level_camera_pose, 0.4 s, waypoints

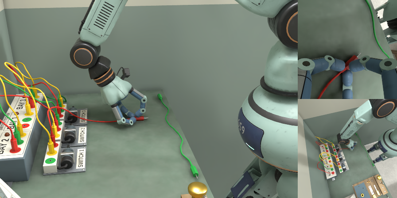R -37 477 885, 53 85 5, 51 -27 -82, 9, tips 0 -13 132, 11 6 131, -11 6 132. Base. Camera 483, 0 42 91, 100 0 0
R491619471553585505551473418009t500500500i500500500m500500500 B500500500

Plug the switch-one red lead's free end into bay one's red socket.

R491618471553585505551473418000t500502499i498500500m503498498
